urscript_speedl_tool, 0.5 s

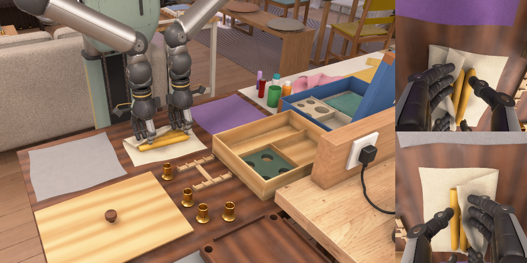R -166 663 972, 3 100 -4, -51 5 86, 24, tips 0 -22 145, 23 20 146, 0 20 147, -23 20 147. L -50 660 1034, 2 100 -5, 51 -6 -86, 25, tips 0 22 145, 23 -19 147, 0 -21 147, -23 -20 146. Base. Camera 1505, 0 55 84, 100 0 0

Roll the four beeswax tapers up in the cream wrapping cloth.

speedl(in_tool([0.000, -0.032, 0.001, 0.00, 0.00, 0.00]), a=5) # right
rq_move(206) # right
set_thumb([0.000, 0.000, 0.000]) # right
set_index([0.000, 0.000, 0.000]) # right
set_middle([0.000, 0.000, 0.000]) # right
set_ring([0.000, 0.000, 0.000]) # right
speedl(in_tool([-0.003, 0.035, 0.002, 0.00, 0.00, 0.00]), a=5) # left
rq_move(204) # left
set_thumb([0.000, 0.000, 0.000]) # left
set_index([0.000, 0.000, 0.000]) # left
set_middle([0.000, 0.000, 0.000]) # left
set_ring([0.000, 0.000, 0.000]) # left
set_base([0.000, 0.000, 0.000])
